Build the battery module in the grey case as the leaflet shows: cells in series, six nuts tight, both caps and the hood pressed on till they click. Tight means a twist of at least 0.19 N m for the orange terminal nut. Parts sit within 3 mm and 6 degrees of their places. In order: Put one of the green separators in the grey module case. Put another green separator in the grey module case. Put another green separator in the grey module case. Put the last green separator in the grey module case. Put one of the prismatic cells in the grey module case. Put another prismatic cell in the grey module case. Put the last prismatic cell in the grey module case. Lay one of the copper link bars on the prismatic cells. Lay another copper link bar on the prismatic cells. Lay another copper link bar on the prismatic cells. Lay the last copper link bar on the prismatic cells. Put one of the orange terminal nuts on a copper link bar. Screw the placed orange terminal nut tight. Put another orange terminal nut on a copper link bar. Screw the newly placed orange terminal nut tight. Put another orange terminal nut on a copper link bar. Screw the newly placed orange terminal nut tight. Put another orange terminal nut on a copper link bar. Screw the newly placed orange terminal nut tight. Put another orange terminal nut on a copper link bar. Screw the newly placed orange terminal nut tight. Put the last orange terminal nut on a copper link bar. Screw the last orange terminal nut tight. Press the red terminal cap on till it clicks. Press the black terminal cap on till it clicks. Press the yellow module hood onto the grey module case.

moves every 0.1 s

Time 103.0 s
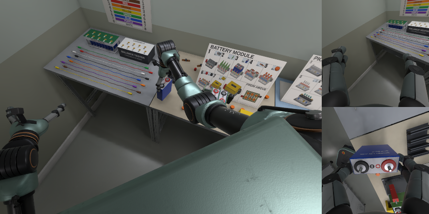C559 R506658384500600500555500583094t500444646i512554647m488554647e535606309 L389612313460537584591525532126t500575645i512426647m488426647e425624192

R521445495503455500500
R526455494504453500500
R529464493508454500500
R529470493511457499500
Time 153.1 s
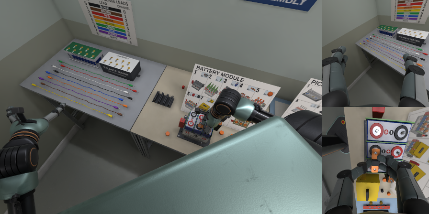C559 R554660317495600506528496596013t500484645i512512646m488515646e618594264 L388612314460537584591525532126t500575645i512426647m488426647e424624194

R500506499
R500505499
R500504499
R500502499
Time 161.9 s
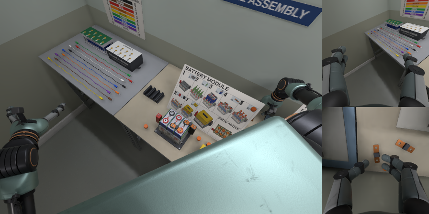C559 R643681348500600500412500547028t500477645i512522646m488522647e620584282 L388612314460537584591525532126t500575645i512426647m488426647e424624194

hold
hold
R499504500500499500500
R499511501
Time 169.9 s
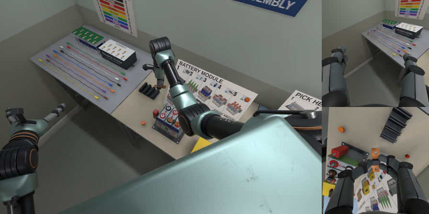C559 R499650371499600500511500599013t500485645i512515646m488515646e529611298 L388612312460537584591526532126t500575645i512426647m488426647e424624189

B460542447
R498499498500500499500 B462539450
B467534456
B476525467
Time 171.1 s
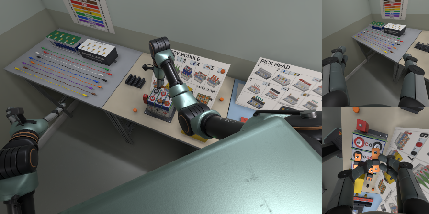C559 R499650373500600500511500599013t500485645i512515646m488515646e530611302 L389612313460537584591525532126t500575645i512426647m488426647e425624193

hold
hold
hold
R501507500500509500500
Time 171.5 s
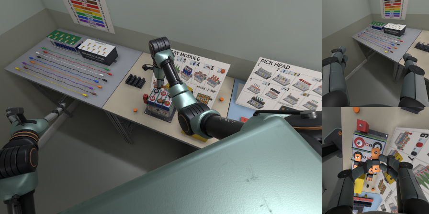C559 R499650373500600500511500599013t500485645i512515646m488515646e530611301 L388612313460537584591525532126t500575645i512426647m488426647e425624193

R501515499500518500500
R502517499500520500500
R502514501500517501500
R501509501500511501500
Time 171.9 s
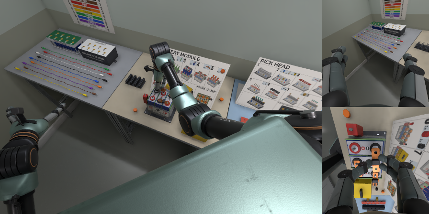C559 R499656373500600500536500593013t500485645i512515646m488515646e531611302 L389612313460537584591525532126t500575645i512426647m488426647e425624193

hold
R500500499501501500500
hold
hold
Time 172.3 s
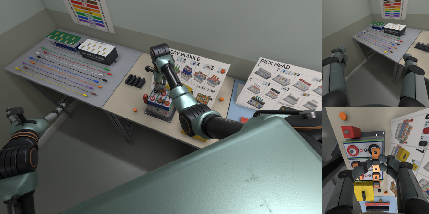C559 R499658373500600500540500592013t500485645i512515646m488515646e531611301 L388612313460537584591525532126t500575645i512426647m488426647e425624193

R501498499
Ri500494497m500495499
hold
hold
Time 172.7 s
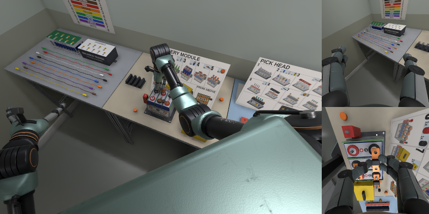C559 R499658373500600500540500592013t500485645i512514646m488515646e531611301 L388612313460537584591525532126t500575645i512426647m488426647e425624193

R501498498
hold
hold
hold
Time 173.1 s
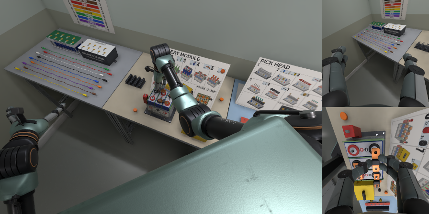C559 R499657373500600500540500592013t500485645i512514646m488515646e531612301 L389612313460537584591525532126t500575645i512426647m488426647e425624193

R500500498500498500500
R499501497500497500500
R499501497
R500501498500499500500
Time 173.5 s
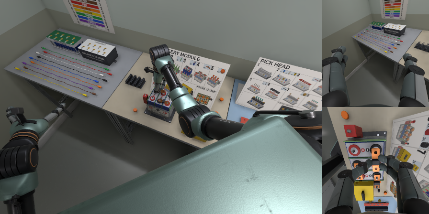C559 R499658373500600500537500593013t500485645i512514646m488515646e530612300 L389612313460537584591525532126t500575645i512426647m488426647e425624193

R501503499
R501504499
R501505499
R501505499
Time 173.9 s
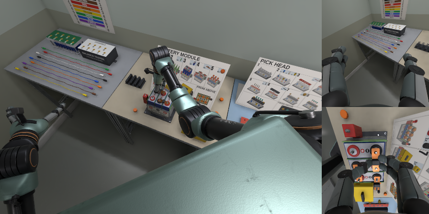C559 R499660372500600500537500593013t500485645i512514646m488515646e531612300 L388612313460537584591525532126t500575645i512426647m488426647e425624193

R501505499
R501504499
R501502499
R501500499
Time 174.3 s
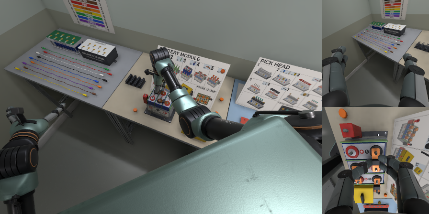C559 R499662373500600500537500593013t500485645i512514646m488515646e531612300 L389612313460537584591525532126t500575645i512426647m488426647e425624193

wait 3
Rt500505499i500497499m500496499
Rt500502500i500499500m500499500
Rt500499500i500501500m500501500
Rt500498500i500502500m500502500
Rt500497500i500503500m500503500
Rt500496500i500504500m500504500
R500499499t500495500i500506501m500504500
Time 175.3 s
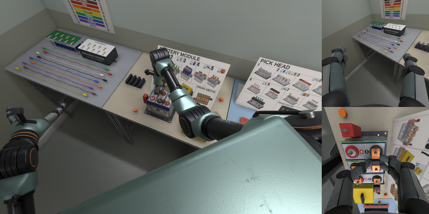C559 R499662372500600500537500593021t500481646i512518646m488519647e531612300 L388612313460537584591525532126t500575645i512426647m488426647e425624193

Ri500504501
hold
Ri500501500
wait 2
R501498499
R501492499
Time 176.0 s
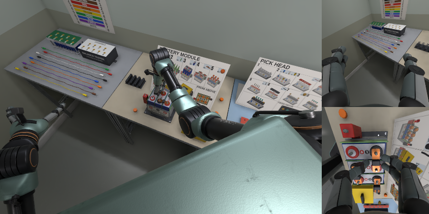C559 R499662372500600500537500593027t500478646i512521647m488521647e531612300 L388612313460537584591525532126t500575645i512426647m488426647e425624193

R501485499t500499500m500501500
R502476499500497500500
R506472498501491500500
R518476495503474500500
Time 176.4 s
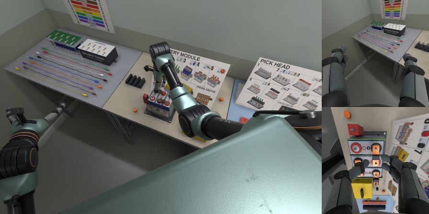C559 R499653372500600501531499595028t500477646i512521647m488522647e531612300 L389612313460537584591525532126t500575645i512426647m488426647e425624193

R531485491504458500500
R539491490505450499500
R539495490506450499500
R536498490506453498500
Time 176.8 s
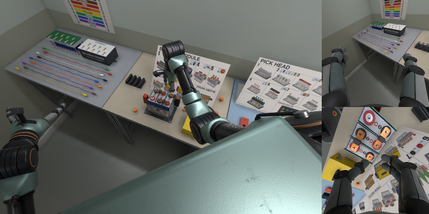C559 R513649369498600508467492594028t500477646i512521647m488522647e543618295 L389612313460537584591525532126t500575645i512426647m488426647e425624193

R530499492505459497500
R522499494503469497500
R515499496502478498500
R508499497501489499500
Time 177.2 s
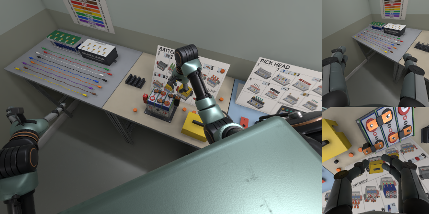C559 R523649367497599512428489568028t500477646i512521647m488522647e554620292 L388612314460537584591525532126t500575645i512426647m488426647e424624193

hold
hold
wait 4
R500500499
hold
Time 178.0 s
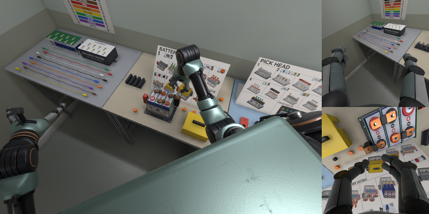C559 R524649366497599512426489566028t500477646i512521647m488522647e555621291 L388612313460537584591525532126t500575645i512426647m488426647e425624193

R500499499
hold
B500499501
B504494509
B511485524
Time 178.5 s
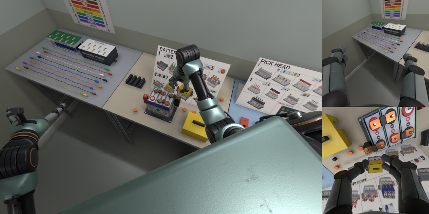C559 R524649367497599513426489566028t500477646i512521647m488522647e555621292 L389612314460537584591525532126t500575645i512426647m488426647e425624194

B519475542
B525466555
B530461564
B533457570
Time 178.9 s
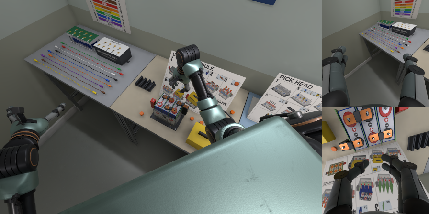C559 R524649367497599513426489566028t500477646i512521647m488522647e555621292 L389612314460537584591525532126t500575645i512426647m488426647e425624195

B532458570
B528463563
B524470553
B517478537
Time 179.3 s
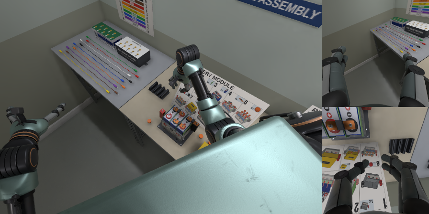C559 R523649366496599512426489566028t500477646i512521647m488522647e554620290 L388612313460537584591525532126t500575645i512426647m488426647e423624192

B508488520
R499498496501500500500
hold
hold
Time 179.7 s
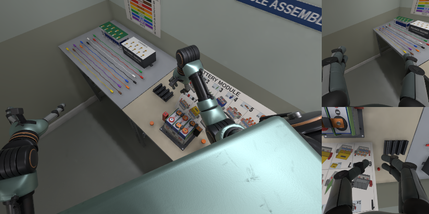C559 R524649366497599513426489566028t500477646i512521647m488522647e555621290 L389612313460537584591525532126t500575645i512426647m488426647e424624192

hold
hold
hold
hold
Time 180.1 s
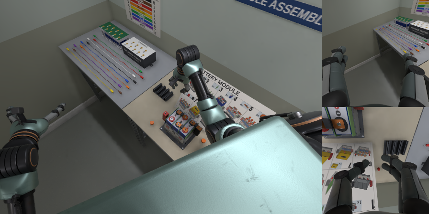C559 R524649367497599513426489566028t500477646i512521647m488522647e555621291 L388612314460537584591525532126t500575645i512426647m488426647e425624193

hold
hold
hold
R501488499501499502500
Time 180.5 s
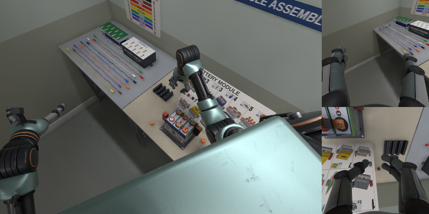C559 R524649367497599513426489566028t500477646i512521647m488522647e555621291 L388612313460537584591525532126t500575645i512426647m488426647e425624194

R503476500503498504500
R507462501506496507500
R512454501507495508500
R521449504506494507500
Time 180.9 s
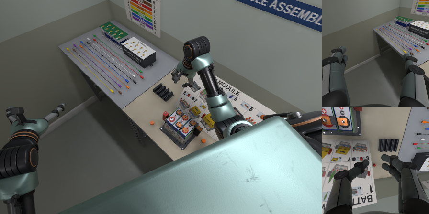C559 R526635367488597520424478561028t500477646i512521647m488522647e565618294 L388612313460537584591525532126t500575645i512426647m488426647e425624193

R531451507502492505500
R542461512496490503500
R551473516492488501500
R556487517490488500500
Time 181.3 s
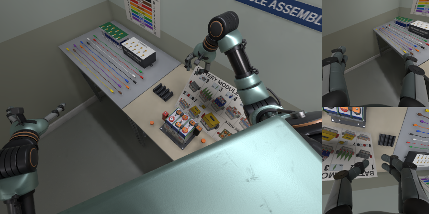C559 R542619372481597515417476551028t500477646i512521647m488522647e588602305 L388612314460537584591525532126t500575645i512426647m488426647e424624194

R558497516490487499500
R559504513491487499500
R559508509493487499500
R558511504494486499500
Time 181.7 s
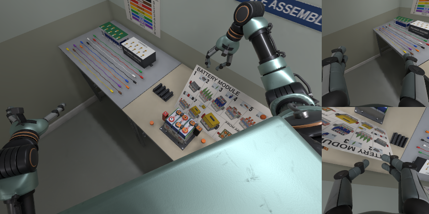C559 R566620377480598498409483537028t500477646i512521647m488522647e599590307 L388612313460537584591525532126t500575645i512426647m488426647e424624193

R558513498495486499500
R557515491495486499500
R557517485495485499500
R554518479495485500500
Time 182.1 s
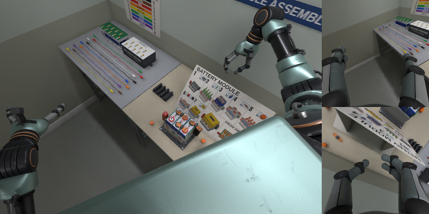C559 R590627375482597486403485519028t500477646i512521647m488522647e606584304 L388612313460537584591525532126t500575645i512426647m488426647e424624193

R551519474495485501500
R548519469495484502500
R545520466495484501500
R541522466492484497500
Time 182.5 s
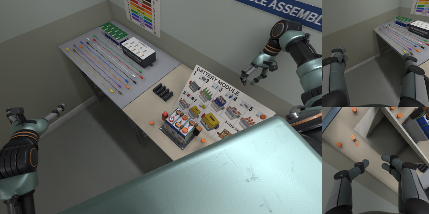C559 R611636363484596475401483498028t500477646i512521647m488522647e615578297 L388612313460537584591525532126t500575645i512426647m488426647e424624193

R536526467490483491500
R531532469492483486500
R526537472497484484500
R522543475502485488500
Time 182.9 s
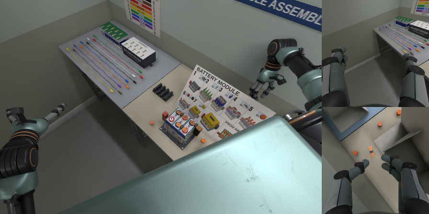C559 R625649350507593464403498476028t500477646i512521647m488522647e617580292 L388612314460537584591525532126t500575645i512426647m488426647e424624193

R518550477506486493500
R512555482511489502500
R506554488514492509500
R502545492514494513500
